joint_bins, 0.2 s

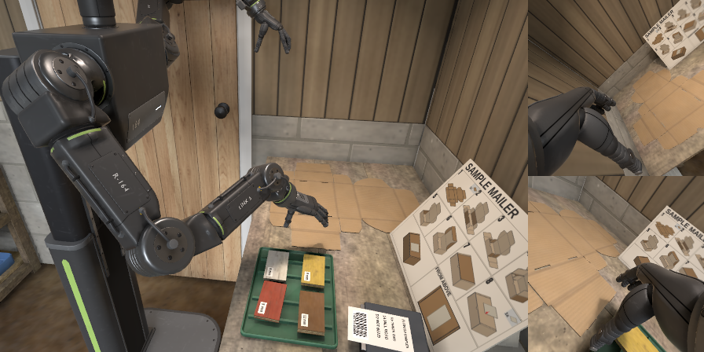R joints 33 18 -63 97 8 -63 56, 502 36 908, 7 16 -98, 96 24 11, 81, tips 13 -10 103, 18 89 104, 3 90 105, -11 90 102, -24 88 86. L joints 43 125 -31 121 113 -56 11, 365 436 1287, 0 0 -100, -100 0 0, 81, tips 13 10 103, 18 -89 104, 3 -90 105, -11 -90 102, -24 -88 86. Torso joints 844. Base. Camera 465 -686 1440, -9 87 -48, 99 11 2

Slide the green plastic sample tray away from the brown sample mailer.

128 129 127 128 132 125 132 255 128 128 128 128 128 128 128 128 128 128 128 128 128 128 128 128 128 128 128 128 128 128 255 128 128 128 128 128 128 128 128 128 128 128 128 128 128 128 128 128 128 128
